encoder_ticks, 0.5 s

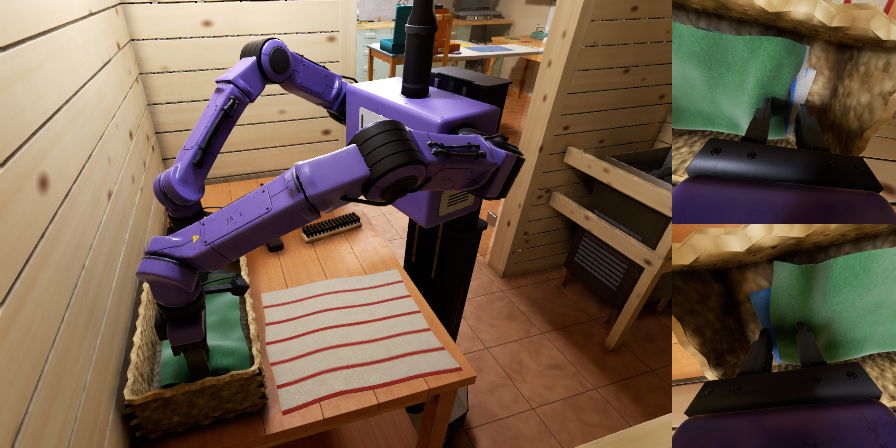R joints 126 -9 19 75 3 -60 57, 571 -72 858, 0 0 -100, 25 97 0, 35. L joints 113 10 31 60 -16 -74 29, 636 175 859, 0 0 -100, 25 97 0, 35. Torso joints 695. Base. Camera 658 671 1418, -43 -72 -54, -86 51 0
3476,1948,2267,2903,2078,1364,2701,35,3335,2158,2399,2728,1869,1206,2383,35,695,0,0,2048

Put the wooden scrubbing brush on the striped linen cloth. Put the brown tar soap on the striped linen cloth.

3551,1944,2301,2856,2144,1218,2753,66,3424,2151,2428,2737,1927,1096,2441,66,696,0,0,2048
